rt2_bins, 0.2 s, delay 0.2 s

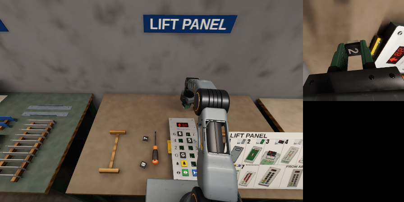R 649 -42 81, 1 -1 -100, -94 -34 -1, 29. Base. Camera 21 170 758, 70 3 -72, 4 -100 0

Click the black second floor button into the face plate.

0 96 134 128 128 128 208 255 128 128 128
